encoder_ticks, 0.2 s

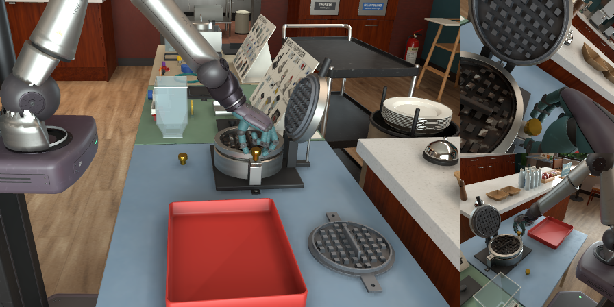R joints -25 31 -10 110 -56 8 75, 556 126 112, -1 0 -100, 100 -5 -1, 33, tips 15 23 124, 24 70 126, 6 71 125, -10 40 66, -21 39 59. Torso joints 636. Base. Camera 468 -865 581, 2 90 -44, 100 -1 2
1768,2400,1937,3302,1406,2142,2897,33,15,23,124,24,70,126,6,71,125,-10,40,66,-21,39,59,636,0,0,2048

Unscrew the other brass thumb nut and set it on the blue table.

1622,2449,1850,3230,1522,2378,3136,33,15,23,124,24,70,125,6,71,125,-10,40,66,-20,39,59,636,0,0,2048
